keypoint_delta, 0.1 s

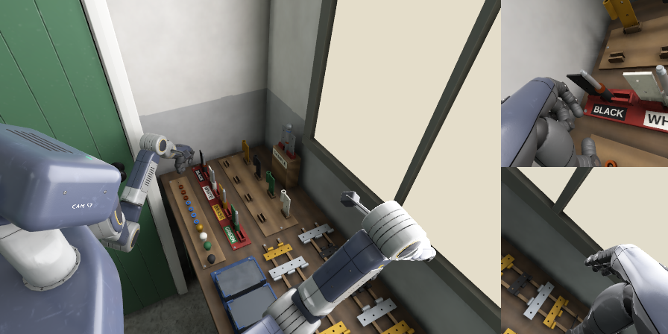R 301 579 354, 0 100 0, 83 0 55, 96, tips 15 -12 123, 21 106 124, 4 106 125, -13 107 122, -28 104 102. L -255 797 905, 3 100 5, -38 6 -92, 17, tips 17 -24 107, 17 -69 108, 6 -44 74, -10 -40 66, -21 -39 59. Base. Camera 1749, 0 66 75, 100 0 0

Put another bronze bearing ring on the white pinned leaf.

R500500501500500499500500499 L480543490499500492493500504t500500500i500500500m500500500r500500500l500501499
